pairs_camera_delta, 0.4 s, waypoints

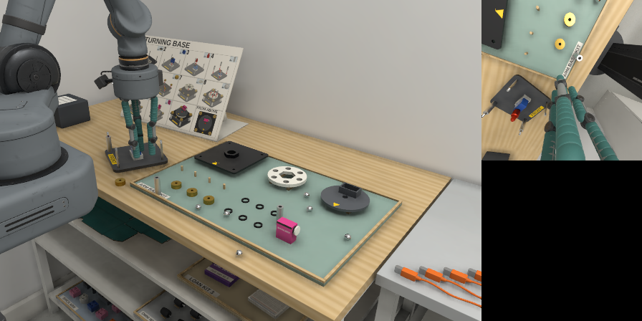R -235 -28 1021, -1 90 44, 44 40 -80, 27. Camera 1319, 1 -90 -43

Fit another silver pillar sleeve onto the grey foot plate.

position x=+41 y=+39 z=-43 rotation rx=-0.5 ry=+0.1 rz=-0.2
